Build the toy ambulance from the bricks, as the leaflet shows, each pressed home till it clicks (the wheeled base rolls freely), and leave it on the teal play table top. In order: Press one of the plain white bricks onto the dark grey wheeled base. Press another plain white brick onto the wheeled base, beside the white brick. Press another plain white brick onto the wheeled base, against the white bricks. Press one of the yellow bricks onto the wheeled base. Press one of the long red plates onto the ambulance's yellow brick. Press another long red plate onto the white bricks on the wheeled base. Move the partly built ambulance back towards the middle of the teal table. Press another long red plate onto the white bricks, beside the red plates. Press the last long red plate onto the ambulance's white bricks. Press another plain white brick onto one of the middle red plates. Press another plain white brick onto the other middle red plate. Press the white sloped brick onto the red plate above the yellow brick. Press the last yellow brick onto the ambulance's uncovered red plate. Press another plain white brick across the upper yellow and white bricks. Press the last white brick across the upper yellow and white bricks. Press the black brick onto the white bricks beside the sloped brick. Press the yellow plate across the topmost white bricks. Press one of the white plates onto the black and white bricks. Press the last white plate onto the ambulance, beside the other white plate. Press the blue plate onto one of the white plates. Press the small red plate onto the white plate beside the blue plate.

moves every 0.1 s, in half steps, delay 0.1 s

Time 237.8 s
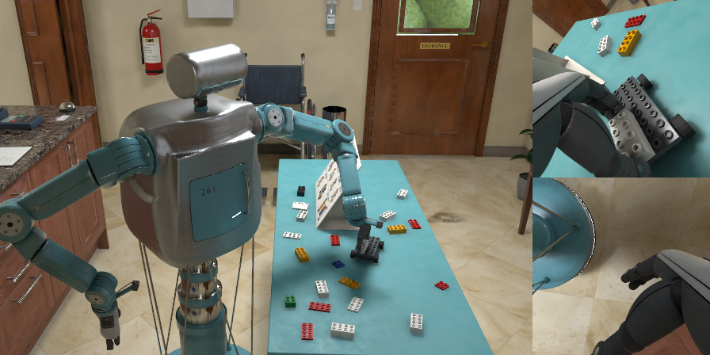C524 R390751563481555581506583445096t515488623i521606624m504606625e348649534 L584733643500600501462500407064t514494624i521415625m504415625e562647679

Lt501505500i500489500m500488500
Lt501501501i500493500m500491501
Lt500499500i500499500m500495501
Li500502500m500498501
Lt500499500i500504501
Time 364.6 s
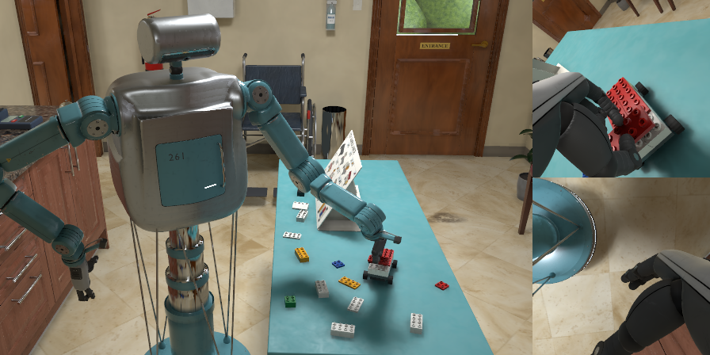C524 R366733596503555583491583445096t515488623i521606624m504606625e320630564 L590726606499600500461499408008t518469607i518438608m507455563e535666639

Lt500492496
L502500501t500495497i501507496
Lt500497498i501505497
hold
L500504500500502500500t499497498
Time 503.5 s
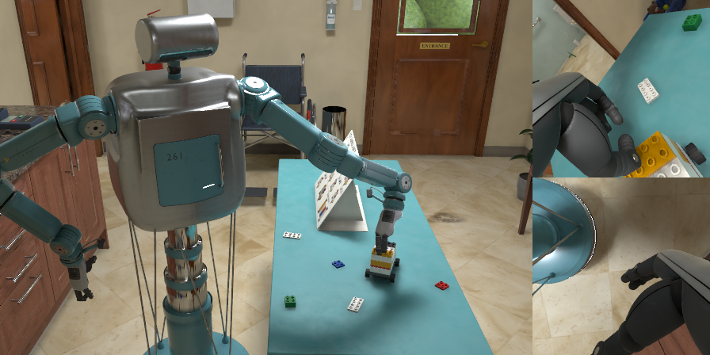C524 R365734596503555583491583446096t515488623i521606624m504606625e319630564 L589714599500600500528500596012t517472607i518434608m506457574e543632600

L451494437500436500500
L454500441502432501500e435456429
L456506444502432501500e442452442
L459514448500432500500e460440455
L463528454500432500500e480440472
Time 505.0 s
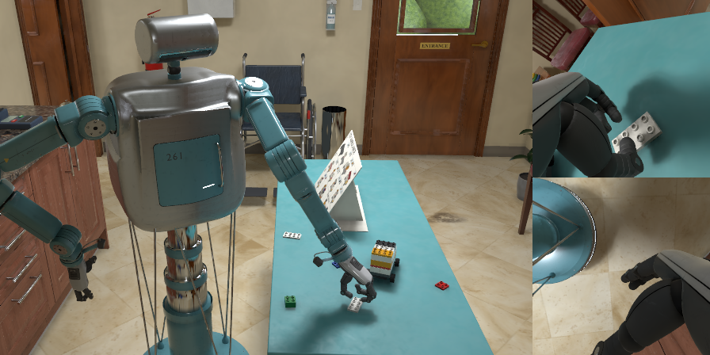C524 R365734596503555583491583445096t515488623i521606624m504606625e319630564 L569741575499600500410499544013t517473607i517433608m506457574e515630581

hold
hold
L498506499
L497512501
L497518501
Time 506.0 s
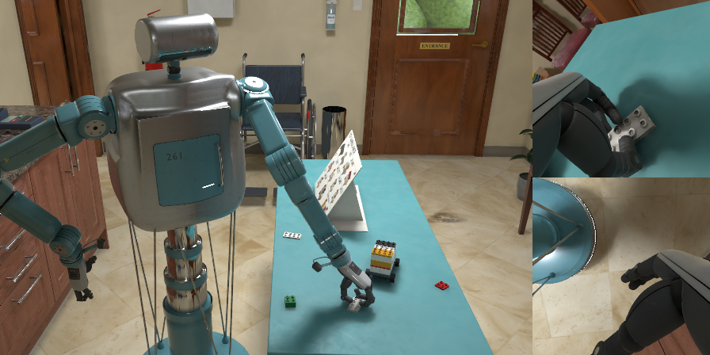C524 R365734596503555583491583446096t515488623i521606624m504606625e319630564 L569745575500600499410500544009t517471607i518437608m506457574e515635583

Lt500500499i500502499m500500499
L497506501t501495498i501503498m500500497
L496500503t501491497i501505497
L499474502i501507497m500500497
L502442501m500500497
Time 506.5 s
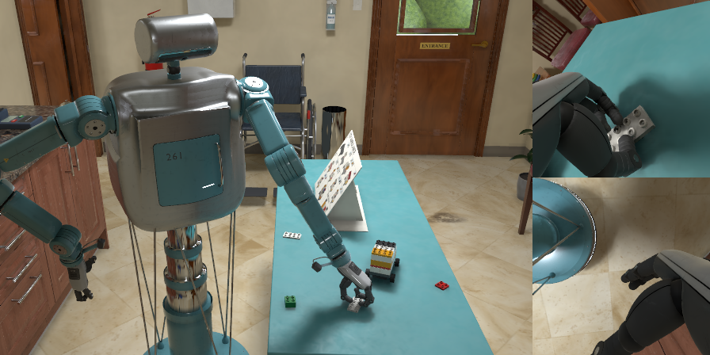C524 R365734596503555583491583446096t515488623i521606624m504606625e319630564 L569744575500600500410500544008t517470607i518438608m506457572e515635583

L504410504500498500500t501496498i501505498m500500497
L511392514t500497498i501505498m500500497
L523390530502496501500t500496498i501506498m500500497
L536400548501496503500t500495497i501507497m500500497
L552420569499494502500t500494497i501508496m500500497e568424521
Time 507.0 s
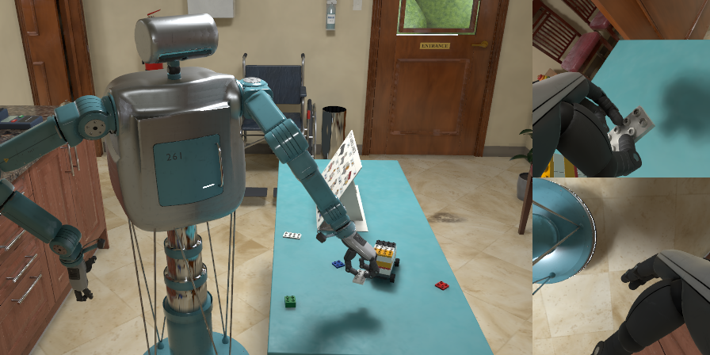C524 R365734596503555584491583446096t515488623i521606624m504606625e319630564 L574717581500600500409500542007t518470607i518438608m507456566e518610576

L563444583500494500500m500500497e587440537
L570470592500494500500m500499498e591472550
L573488595t500495497i501507497e586498557
L575496596500496500500t500498498i501505498m500499499e578510559
L570504596502494501500t500497498e556534549
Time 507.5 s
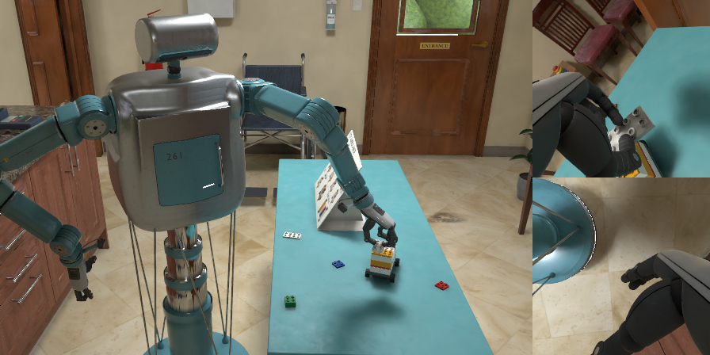C524 R365734596503555583491583446096t515488623i521606624m504606625e319630564 L590709602500600499408500538008t518470607i518438608m507456563e536603586

L561518583t500496498i501506497e532558534
L549530563500498500500t500495497i502507496e516574526
L530540538i502508496e499572515
L512540515i501507496e489564508
L501528503i501508496e488538501
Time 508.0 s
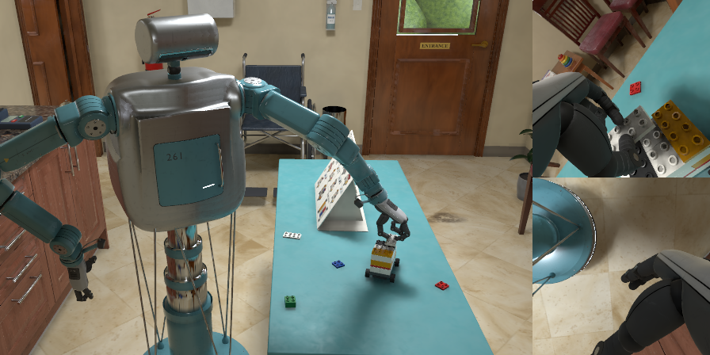C524 R365734596503555583491583445096t515488623i521606624m504606625e319630564 L603716619499600500407499536008t518470607i518438608m506455563e545617595

Lt500497498i501505497e494514499
Lt499498498i501505498
hold
Lm500500501
L499504502500502500500
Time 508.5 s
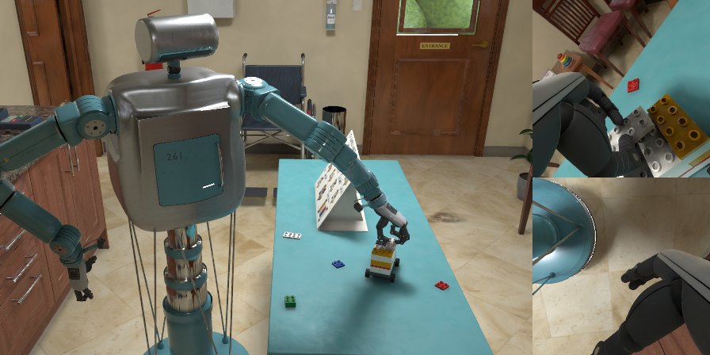C524 R365734596503555584491583446096t515488623i521606624m504606625e319630564 L603718619499600500407500536008t517470607i518438608m506455563e543622596

L496508503500504500500e494518499
L496506503500504500500e492518498
hold
hold
hold
L500502500
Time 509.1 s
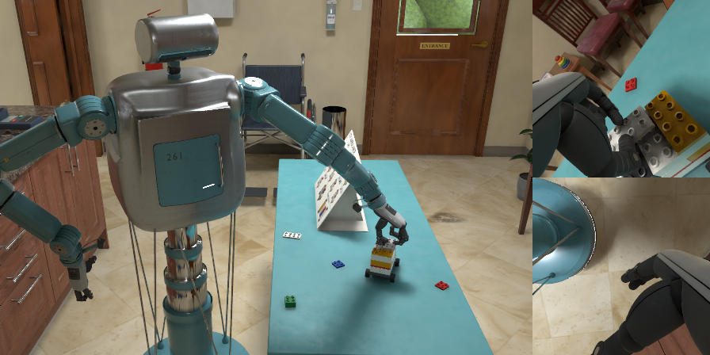C524 R365734596503555583491583446096t515488623i521606624m504606625e319630564 L602719619499600500408500538008t517470607i518438608m506455564e542625596

hold
L499502502
hold
L498502499
L499504497
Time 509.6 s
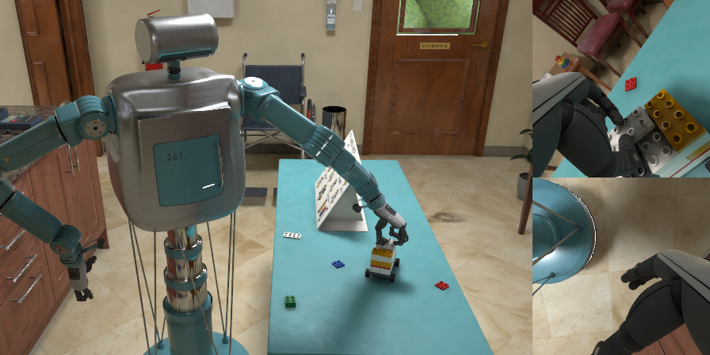C524 R365734596503555583491583446096t515488623i521606624m504606625e319630564 L602719620499600500408500538008t517470607i518438608m506455564e542625596

L499504497
L500506500i501506497
L500512500t499497498i501507497
L500516500t499496498i501507497m500500499
L500524500t500495497i502508496
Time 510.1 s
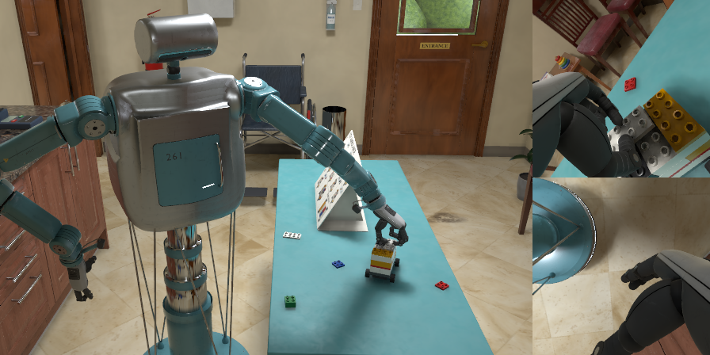C524 R365734596503555583491583445096t515488623i521606624m504606625e319630564 L602720619500600499408500538008t517470606i518438608m506455564e542626596

L501532503t500494497i502509496e492530507
L501538503t501492497e487540507
L500546500e487542509
L505506498500500500500e502498501
L507506499i501510498e500498500
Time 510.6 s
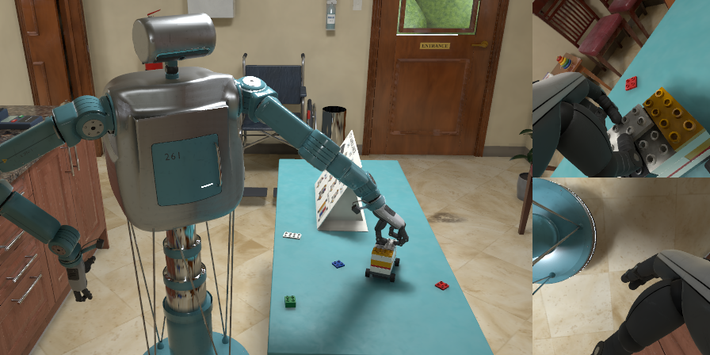C524 R364734596503555583491583445096t515488623i521606624m504606625e319630564 L602720620501600499407501538008t518469605i518437606m506455563e540629596

hold
hold
hold
hold
L503508499
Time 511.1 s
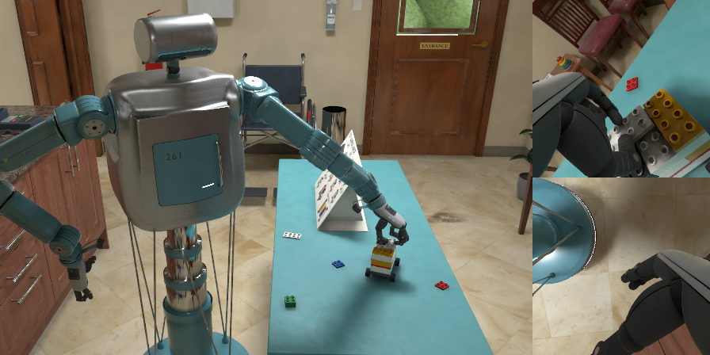C524 R365734596503555583491583446096t515488623i521606624m504606625e319630565 L603720620501600499408501538008t517470606i518438607m506455563e541628596

L500506500
L500504500
hold
L501500498
hold
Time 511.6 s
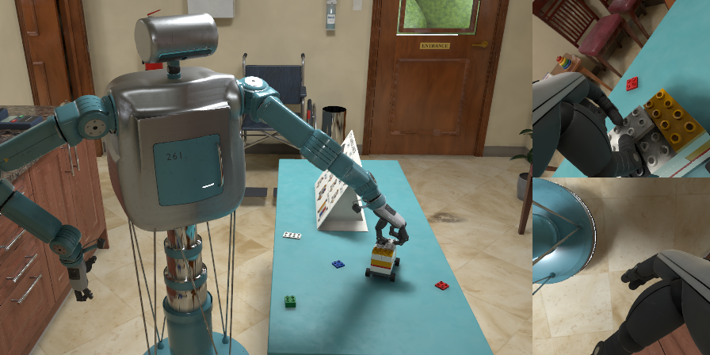C524 R365734596503555583491583446096t515488623i521606624m504606625e319630564 L603720620501600499408501538008t518470607i518438608m506455563e540628595

L498504495
L493504492501500503500
L493500492
L497496496
L500490500
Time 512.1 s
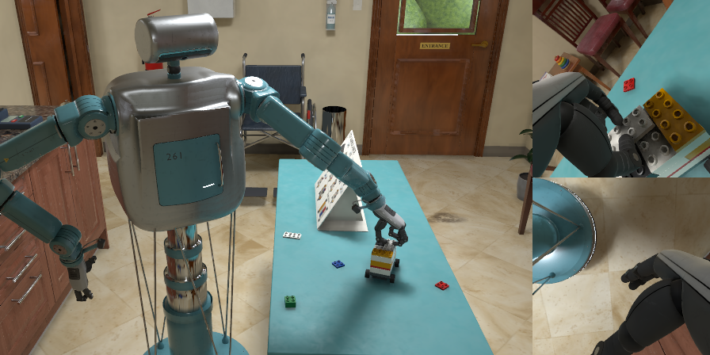C524 R365734596503555584491583446096t515488623i521606624m504606625e319630564 L602720619499600499408500538008t518470607i518438608m506455563e540628595

L499488502
L500492500
hold
hold
hold
L501502498500502500500
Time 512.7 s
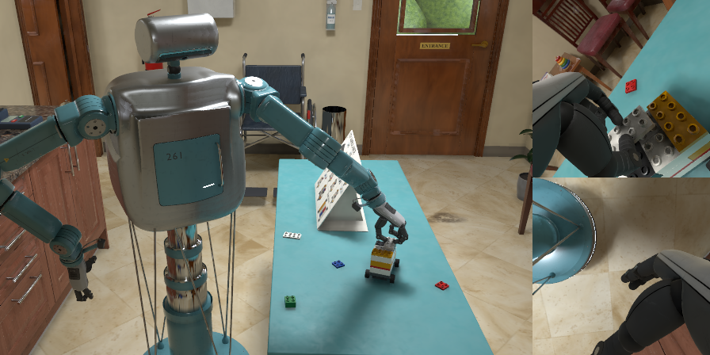C524 R365734596503555583491583446096t515488623i521606624m504606625e319630564 L602718619499600500407500538008t518470607i518438608m506455563e540626594

L500504496
L501508498500502500500
L500510500
L498508499
hold
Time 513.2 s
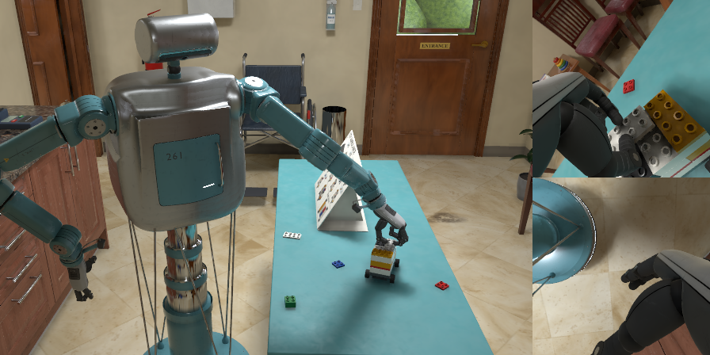C524 R365734596503555583491583446096t515488623i521606624m504606625e319630564 L602719618499600500408500539008t518470607i518438608m506455563e539628594

L499504497
L500506500
L500508500
L500514500
L501522503
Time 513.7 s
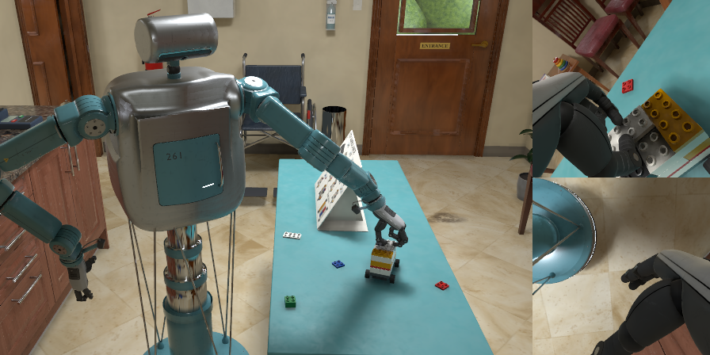C524 R365734596503555583491583446096t515488623i521606624m504606625e319630565 L602720618500600499408500539008t518470607i518438608m506455563e539628594

L501528503
L499536502
L499538502e503518513
L500538500
hold
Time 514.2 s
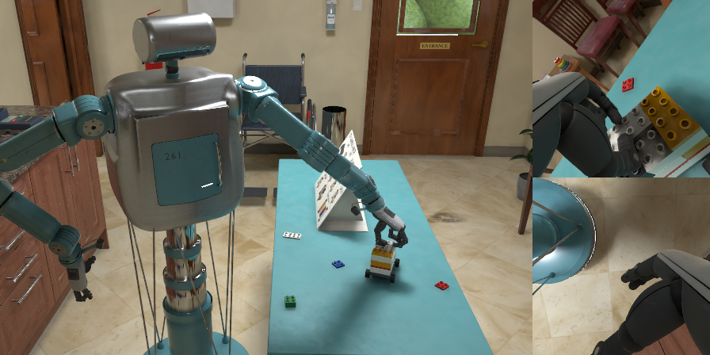C524 R364734596503555583491583445096t515488623i521606624m504606625e319630565 L602721619501600499408501539008t518469605i518437606m506455563e540630596

L505506498500500500500
L505506498
hold
hold
hold
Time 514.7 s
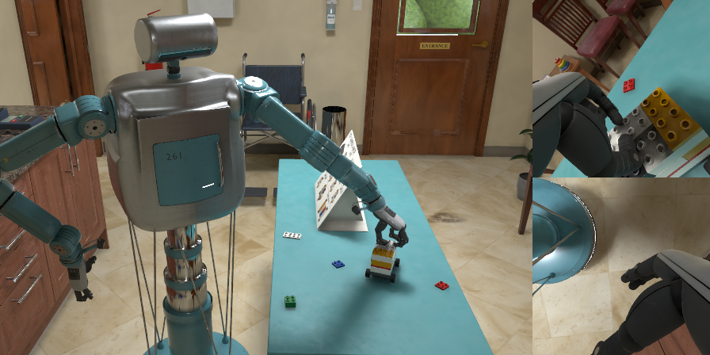C524 R364734596503555583491583445096t515488623i521606624m504606625e319630564 L602721619501600499408501539008t518470606i518438608m506455563e540629595

L503508499
L501506498
L500504500
L500502500
Lt501493497
